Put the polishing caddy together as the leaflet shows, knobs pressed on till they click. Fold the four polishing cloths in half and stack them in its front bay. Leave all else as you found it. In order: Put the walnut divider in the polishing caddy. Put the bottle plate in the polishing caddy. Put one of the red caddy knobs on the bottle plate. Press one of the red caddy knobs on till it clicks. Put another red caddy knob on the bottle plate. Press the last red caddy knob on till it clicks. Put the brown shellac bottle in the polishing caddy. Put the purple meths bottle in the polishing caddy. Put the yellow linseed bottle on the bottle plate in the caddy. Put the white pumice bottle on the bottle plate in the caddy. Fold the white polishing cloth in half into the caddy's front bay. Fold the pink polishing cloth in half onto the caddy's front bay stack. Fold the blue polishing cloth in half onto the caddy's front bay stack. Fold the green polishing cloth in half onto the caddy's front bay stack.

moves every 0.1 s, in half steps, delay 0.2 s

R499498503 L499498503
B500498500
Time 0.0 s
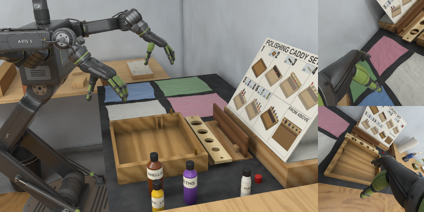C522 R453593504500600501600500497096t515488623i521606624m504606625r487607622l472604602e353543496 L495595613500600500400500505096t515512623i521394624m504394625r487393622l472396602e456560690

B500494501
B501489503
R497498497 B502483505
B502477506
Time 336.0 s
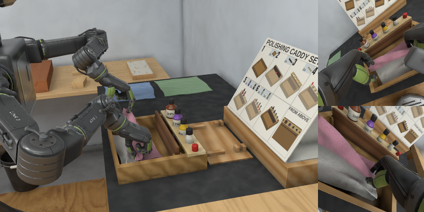C522 R477638487499600506597500526000t515535625i517555626m506544574r490540566l478540559e433587403 L460614526501600495402500478030t515476624i524430625m506431626r490460566l479461559e430566600

Rt500506500
Rt500507499
hold
Rt501511496i501491497m500500498r500501499l501500499
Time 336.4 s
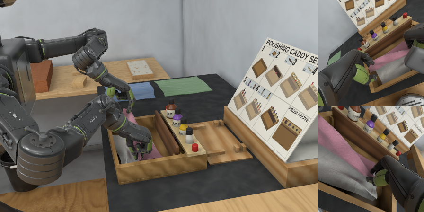C522 R477638487499600506597500526000t515537626i517552626m506544574r490540566l478540559e433587403 L460614526501600495402500478030t515476624i524430625m506431626r490460566l479461559e430566600

Rt501514495i502487495m500500497r500500497l501500497
Rm500500497
Rm500500497r500500497
Rm500500497r500500497l500500498
R499496503m500500497l500500498
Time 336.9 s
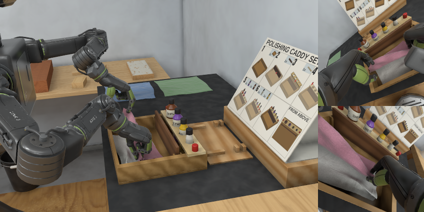C522 R477638487499600506597500526000t515538625i517552626m506544570r490540563l479540556e433587403 L460614526501600495402500478030t515476624i524430625m506431626r490460566l479461559e430566600

R498492501m500500497r500500497l500501498 L499494503
R500488500m500500497l500501498 L499492503
R499486498m500500497r500501497l500501498 L499490503
R499484498m500500497l500501498 L501488502
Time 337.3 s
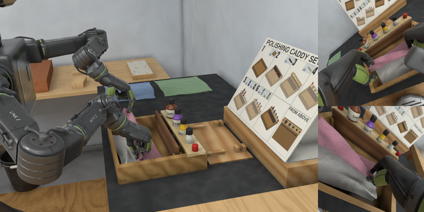C522 R477637487499600506597500526000t515538625i516552626m506544567r490540559l479541554e434586403 L460613526501600495402500478030t515476624i524430625m506431626r490460566l479461559e430565600

R498480496r500501498l500501498 L501486502
R500476496m500501498r500501499 L501484502
R500474496 L503484501
R501474497r500501499 L503484501
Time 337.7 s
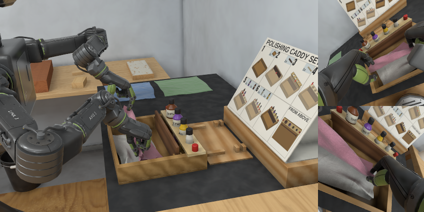C522 R477633486499600506597500526000t515538625i517552626m506544563r490541557l478542551e433585402 L461611526501600495402500478030t515476624i524430625m506431626r490460566l479461559e430564600

R500474496r499501499 L503484503
R502474495r499501499 L505484502
R502474495e500480496 L505486502
R502474495r500501500e501480497 L505486502
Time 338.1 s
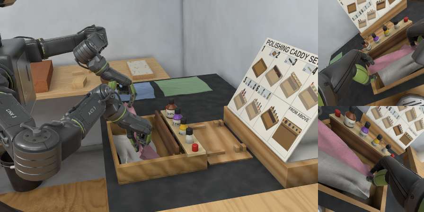C522 R478628484499600506597500526000t515538625i516552626m506545563r490542556l478542551e433582401 L462608526501600495402500478030t515476624i524430625m506430626r490460566l479461559e430562600

R500472496e499488498 L506488504
R500474496 L509488505
R500476496 L509490505i499500500
R503474497 L511490504
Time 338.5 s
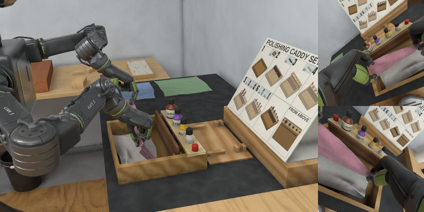C522 R479623483499600506597500526000t515538625i517552626m506545563r490543556l478542551e433579400 L464605526501600495402500478030t515476624i524430625m506430626r490460566l479461559e430561600

R503472497 L511490504
R503474497 L513490505
R506476498 L513492505i500501500
R510476498 L513492505
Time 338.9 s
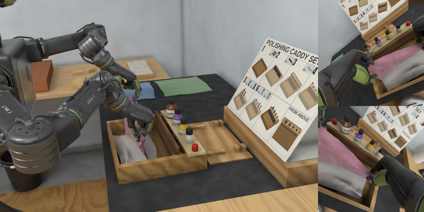C522 R480618482499600506597500526000t515538625i517552626m506545563r490543556l478542551e433577400 L467604527501600495402500478030t515476624i523431625m506430626r490460566l479461559e430561600

R513478499 L513492505
R513480501 L513494505
R516482502500500500500 L513494505m500500499
R519482503 L513494505
